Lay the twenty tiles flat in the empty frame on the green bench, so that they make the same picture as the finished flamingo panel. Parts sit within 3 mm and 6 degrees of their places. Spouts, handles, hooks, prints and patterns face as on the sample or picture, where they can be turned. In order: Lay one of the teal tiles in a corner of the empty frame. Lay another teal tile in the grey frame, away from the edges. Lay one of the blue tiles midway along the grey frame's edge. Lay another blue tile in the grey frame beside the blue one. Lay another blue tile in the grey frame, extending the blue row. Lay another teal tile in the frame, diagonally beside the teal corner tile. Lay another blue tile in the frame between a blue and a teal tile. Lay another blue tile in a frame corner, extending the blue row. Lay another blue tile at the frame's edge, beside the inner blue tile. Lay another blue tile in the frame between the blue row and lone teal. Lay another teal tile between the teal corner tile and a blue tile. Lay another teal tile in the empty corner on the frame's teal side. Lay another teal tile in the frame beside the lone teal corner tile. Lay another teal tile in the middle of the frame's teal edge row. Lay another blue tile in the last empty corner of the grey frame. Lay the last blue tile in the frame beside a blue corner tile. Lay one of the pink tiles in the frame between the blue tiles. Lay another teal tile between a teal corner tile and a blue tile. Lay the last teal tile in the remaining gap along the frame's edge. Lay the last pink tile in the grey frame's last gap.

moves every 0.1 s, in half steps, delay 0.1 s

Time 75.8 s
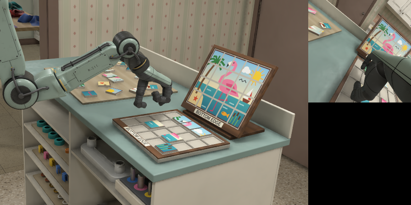C520 R506640614500600499586500551030t522523629i522590631m508553589r486549580e408616567

R457500621502496501500
R455500620
R454500622
R454500622503496499500
R454498622
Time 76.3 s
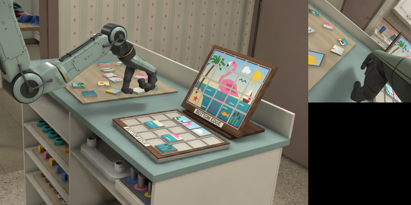C520 R493640648500600499585500553030t522523629i522590631m508553589r486549580e409614577

R455498620500496500500
R455500620500496500500
R457500621502496501500
R455502620
R455504620503496499500
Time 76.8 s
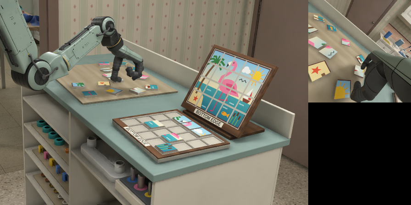C520 R480640681500600499583501556030t522523629i522590631m508553589r486549580e412608595

R456510614
R462514601
R469516582502498501500
R481514559
R490510531
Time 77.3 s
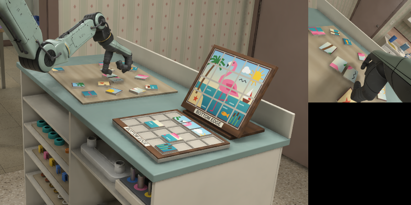C520 R469644709500600499582501558030t522523629i522590631m508553589r486549580e412599612

R496506514
hold
R500502500
hold
hold
